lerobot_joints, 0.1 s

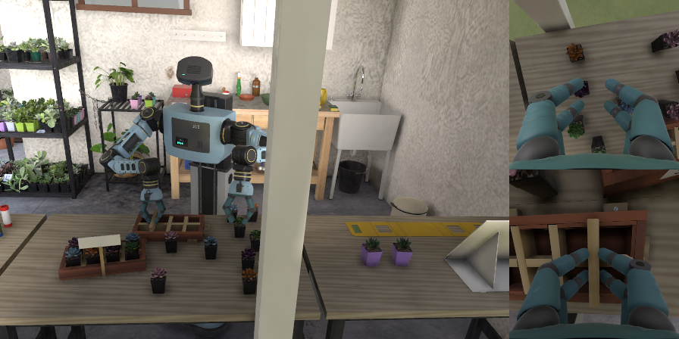R joints 52 20 -66 106 -132 94 -42, 442 9 57, 20 17 -97, 41 -91 -7, 9, tips 19 -13 130, 19 12 130, -19 12 130, -19 -13 130. L joints 83 75 -72 99 -103 84 -52, 532 422 211, 36 9 -93, 26 -96 1, 29, tips 19 22 131, 19 -22 131, -19 -23 131, -19 23 131. Torso joints 669. Base. Camera 1606 856 886, -87 -31 -39, -36 93 5
{"right_j1.pos": 51.6, "right_j2.pos": 19.8, "right_j3.pos": -65.8, "right_j4.pos": 105.7, "right_j5.pos": -131.9, "right_j6.pos": 93.6, "right_j7.pos": -42.2, "right_grip.pos": 8, "right_thumb_x.pos": 18.6, "right_thumb_y.pos": -13.0, "right_thumb_z.pos": 129.6, "right_index_x.pos": 18.6, "right_index_y.pos": 12.0, "right_index_z.pos": 129.8, "right_middle_x.pos": -18.6, "right_middle_y.pos": 12.4, "right_middle_z.pos": 129.7, "right_ring_x.pos": -18.6, "right_ring_y.pos": -12.7, "right_ring_z.pos": 129.8, "left_j1.pos": 83.4, "left_j2.pos": 75.4, "left_j3.pos": -72.0, "left_j4.pos": 99.4, "left_j5.pos": -103.2, "left_j6.pos": 84.2, "left_j7.pos": -51.5, "left_grip.pos": 26, "left_thumb_x.pos": 18.6, "left_thumb_y.pos": 22.5, "left_thumb_z.pos": 130.6, "left_index_x.pos": 18.6, "left_index_y.pos": -22.4, "left_index_z.pos": 130.7, "left_middle_x.pos": -18.6, "left_middle_y.pos": -22.9, "left_middle_z.pos": 131.2, "left_ring_x.pos": -18.6, "left_ring_y.pos": 23.1, "left_ring_z.pos": 131.0, "t1.pos": 668.6, "forward.pos": 0.0, "left.pos": 0.0, "turn_left.pos": 0.0}

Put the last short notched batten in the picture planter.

{"right_j1.pos": 50.5, "right_j2.pos": 20.9, "right_j3.pos": -66.4, "right_j4.pos": 106.8, "right_j5.pos": -133.5, "right_j6.pos": 91.6, "right_j7.pos": -42.0, "right_grip.pos": 0, "right_thumb_x.pos": 18.6, "right_thumb_y.pos": 2.8, "right_thumb_z.pos": 122.4, "right_index_x.pos": 18.6, "right_index_y.pos": -13.0, "right_index_z.pos": 116.2, "right_middle_x.pos": -18.6, "right_middle_y.pos": -12.3, "right_middle_z.pos": 116.8, "right_ring_x.pos": -18.6, "right_ring_y.pos": 12.2, "right_ring_z.pos": 116.9, "left_j1.pos": 83.4, "left_j2.pos": 75.4, "left_j3.pos": -72.0, "left_j4.pos": 99.3, "left_j5.pos": -103.2, "left_j6.pos": 84.2, "left_j7.pos": -51.6, "left_grip.pos": 26, "left_thumb_x.pos": 18.6, "left_thumb_y.pos": 22.5, "left_thumb_z.pos": 130.5, "left_index_x.pos": 18.6, "left_index_y.pos": -22.5, "left_index_z.pos": 130.6, "left_middle_x.pos": -18.6, "left_middle_y.pos": -22.1, "left_middle_z.pos": 131.1, "left_ring_x.pos": -18.6, "left_ring_y.pos": 22.8, "left_ring_z.pos": 130.9, "t1.pos": 668.6, "forward.pos": 0.0, "left.pos": -0.1, "turn_left.pos": 0.0}
